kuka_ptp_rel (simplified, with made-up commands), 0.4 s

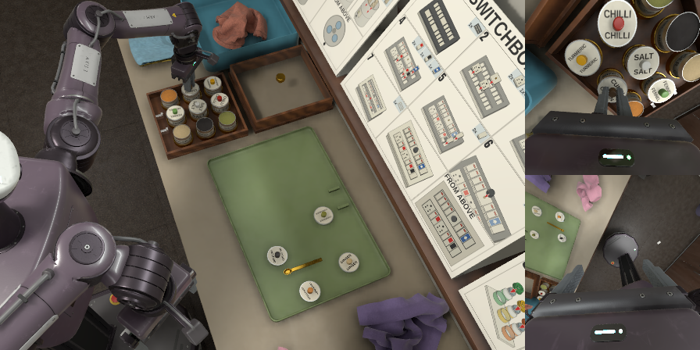R joints 170 24 -120 114 -68 68 -157, 334 -80 491, 0 0 -100, -48 -88 0, 110. L joints 65 103 -102 65 -60 22 39, 168 721 73, -2 -6 -100, -30 -95 6, 13. Torso joints 793. Base. Camera 503 -262 1327, -5 48 -87, 99 12 1

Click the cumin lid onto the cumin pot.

R: PTP_REL {A1 -0.47, A2 -1.10, A3 0.21, A4 -0.89, A5 0.19, A6 0.12, A7 0.26}
L: PTP_REL {A1 0.02, A2 -0.81, A3 -3.78, A4 0.88, A5 6.24, A6 -1.27, A7 3.14}
L: GRIP(0.4)
